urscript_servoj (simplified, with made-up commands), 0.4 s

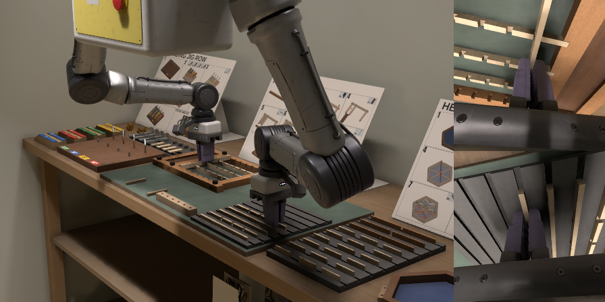R joints 15 23 -70 106 22 -89 -20, 264 -55 34, 0 0 -100, -100 0 0, 4. L joints 3 40 -18 90 44 -80 13, 399 398 46, 0 -8 -100, 0 100 -8, 4. Torso joints 624. Base. Camera -651 -1125 581, 57 78 -27, 80 -59 -1
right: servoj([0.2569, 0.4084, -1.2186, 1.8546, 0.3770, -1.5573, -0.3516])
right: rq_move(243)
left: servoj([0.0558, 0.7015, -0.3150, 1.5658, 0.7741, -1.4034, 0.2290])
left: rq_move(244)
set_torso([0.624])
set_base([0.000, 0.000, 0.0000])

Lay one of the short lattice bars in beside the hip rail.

right: servoj([0.2563, 0.4089, -1.2189, 1.8554, 0.3766, -1.5569, -0.3514])
right: rq_move(254)
left: servoj([0.0599, 0.6970, -0.3523, 1.5833, 0.6821, -1.4117, 0.2744])
left: rq_move(255)
set_base([0.000, 0.000, -0.0001])
